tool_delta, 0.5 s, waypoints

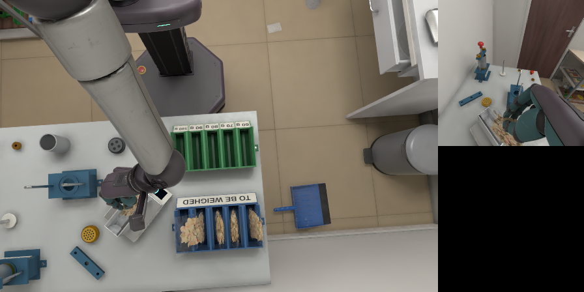R -234 727 -68, -9 89 -45, -98 -1 19, 2, tips 15 38 124, 21 53 126, 4 57 125, -13 50 122, -28 51 109. Base. Camera 1037, 0 99 10, 100 0 0

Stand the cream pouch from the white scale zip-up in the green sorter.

R356359430526501451498t500506498i500496499m500500499r500500500l500500500 B500500500
